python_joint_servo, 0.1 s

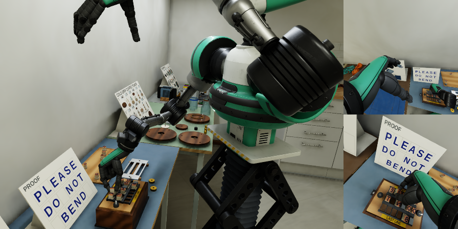R joints 21 30 -46 111 13 -83 86, 430 -77 105, -5 34 -94, 85 -47 -22, 3, tips 16 34 125, 16 59 125, 6 45 63, -10 43 56, -22 42 51. L joints 102 43 -56 105 83 -95 68, 453 84 596, 0 -35 -94, -100 0 0, 96, tips 15 12 123, 21 -106 124, 4 -106 125, -13 -107 122, -28 -104 102. Torso joints 347. Base. Camera 524 677 611, -34 -89 -31, -94 34 6
right.servo_j([0.361, 0.523, -0.798, 1.945, 0.223, -1.457, 1.498])
right.gripper.move(0.003)
right.move_thumb(0.016, 0.034, 0.125)
right.move_index(0.016, 0.059, 0.125)
right.move_middle(0.006, 0.045, 0.063)
right.move_ring(-0.010, 0.043, 0.056)
right.move_little(-0.022, 0.042, 0.051)
left.servo_j([1.788, 0.747, -0.974, 1.836, 1.446, -1.657, 1.187])
left.gripper.move(0.096)
left.move_thumb(0.015, 0.012, 0.123)
left.move_index(0.021, -0.106, 0.124)
left.move_middle(0.004, -0.106, 0.125)
left.move_ring(-0.013, -0.107, 0.122)
left.move_little(-0.028, -0.104, 0.102)
torso.move(0.347)
base.move(0.000, 0.000, 0.000)

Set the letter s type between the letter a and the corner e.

right.servo_j([0.391, 0.500, -0.830, 1.926, 0.184, -1.517, 1.490])
right.gripper.move(0.000)
right.move_thumb(0.017, 0.046, 0.121)
right.move_index(0.018, 0.049, 0.122)
right.move_little(-0.021, 0.042, 0.051)
left.servo_j([1.788, 0.747, -0.974, 1.834, 1.445, -1.656, 1.185])
